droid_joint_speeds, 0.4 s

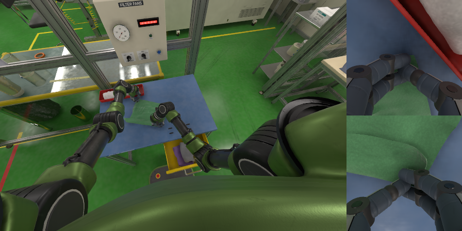R joints -23 4 95 36 -81 116, 462 9 823, 0 0 -100, -5 -100 0, 0, tips 0 -1 143, 12 2 145, -12 2 145. L joints -2 45 31 37 -52 115, 740 143 815, 1 0 -100, 64 -77 0, 0, tips 0 1 142, 12 -1 144, -12 0 144. Torso joints 659. Base. Camera 96 -15 1646, 45 -11 -88, -23 -97 0

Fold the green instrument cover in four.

[0.06, 0.05, 0.13, -0.06, -0.06, 0.22, 1.00, 0.000, 0.000, 0.000, 0.000, 0.000, 0.000, 0.000, 0.000, 0.000, 0.00, 0.00, 0.00, 0.00, 0.00, 0.00, 1.00, 0.000, 0.000, 0.000, 0.000, 0.000, 0.000, 0.000, 0.000, 0.000, 0.000, 0.000, 0.000, 0.000]
